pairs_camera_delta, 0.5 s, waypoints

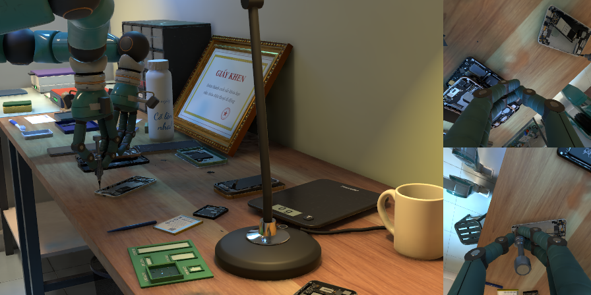R -251 27 1229, 3 97 24, 61 -21 76, 4, tips 0 -11 144, 12 10 146, -12 11 146. L -242 0 1399, -17 98 0, -34 -6 -94, 0, tips 0 5 145, 12 -3 147, -12 -5 146. Base. Camera 391, -2 -97 -25

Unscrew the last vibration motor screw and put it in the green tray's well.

R: position x=+0 y=+4 z=+1 grip=-4 thumb thumb_x=+0 thumb_y=+21 thumb_z=-11 index index_x=+0 index_y=-15 index_z=-7 middle middle_x=+0 middle_y=-18 middle_z=-8 | L: position x=+0 y=+0 z=+0 thumb thumb_x=+0 thumb_y=-2 thumb_z=+0 index index_x=+0 index_y=+2 index_z=-1 middle middle_x=+0 middle_y=+1 middle_z=-1 | base forward=+0 left=+0 turn_left=+0.0
